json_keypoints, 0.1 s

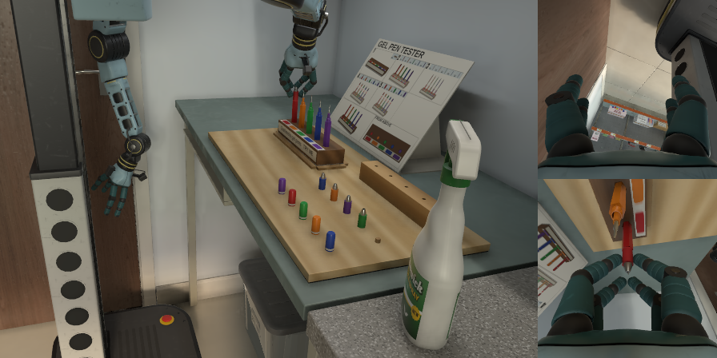R 492 -15 1060, 7 42 -91, -99 17 0, 13, tips 18 -14 132, 19 15 132, -19 8 131, -19 -9 131. L -20 284 642, -51 8 -86, 27 -93 -25, 112, tips 19 66 131, 19 -66 131, -19 -66 131, -19 66 131. Base. Camera 15 -1149 1323, 32 86 -40, 94 -32 5
{"right": {"points": [483.7, -64.8, 1168.6, 508.5, -17.5, 1059.9, 476.1, -12.0, 1059.8], "thumb": [18.5, -13.9, 131.9], "index": [18.6, 15.1, 131.9], "middle": [-18.6, 8.1, 131.3], "ring": [-18.6, -9.0, 131.1]}, "left": {"points": [40.4, 273.5, 745.5, -2.9, 222.3, 626.2, -37.8, 345.0, 658.8], "thumb": [18.6, 66.1, 131.1], "index": [18.6, -66.1, 131.0], "middle": [-18.6, -66.1, 131.0], "ring": [-18.6, 66.1, 131.0]}, "base": [0.0, 0.0, 0.000]}

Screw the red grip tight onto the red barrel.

{"right": {"points": [483.7, -64.8, 1168.3, 506.9, -17.5, 1059.6, 478.5, -12.3, 1059.6], "thumb": [18.5, -11.5, 130.9], "index": [18.6, 11.4, 130.7], "middle": [-18.6, 4.3, 131.3], "ring": [-18.6, -5.4, 131.1]}, "left": {"points": [40.5, 273.5, 745.5, -2.7, 222.1, 626.2, -37.7, 344.9, 658.7]}, "base": [0.0, 0.1, 0.000]}
